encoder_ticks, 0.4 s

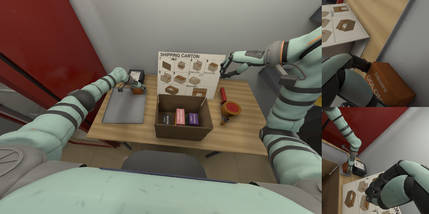R joints 38 34 11 127 123 -131 46, 396 -189 387, 15 21 -97, 55 79 26, 0, tips 10 35 104, 18 41 105, 3 42 105. L joints 55 31 -52 38 109 -57 -77, 613 231 37, 32 17 -93, -14 98 13, 81, tips 12 11 103, 18 -89 104, 4 -89 106. Torso joints 387. Base. Camera 73 6 646, 54 5 -84, 9 -100 0
2479,2431,2171,3490,3451,555,2569,0,10,35,104,18,41,105,3,42,105,2670,2397,1458,2476,3292,1397,1173,81,12,11,103,18,-89,104,4,-89,106,387,0,0,2048

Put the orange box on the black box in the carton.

2479,2431,2171,3489,3451,555,2569,0,10,36,103,18,39,105,4,41,104,2669,2384,1462,2452,3291,1403,1155,81,12,11,103,18,-90,104,4,-90,106,387,0,0,2048
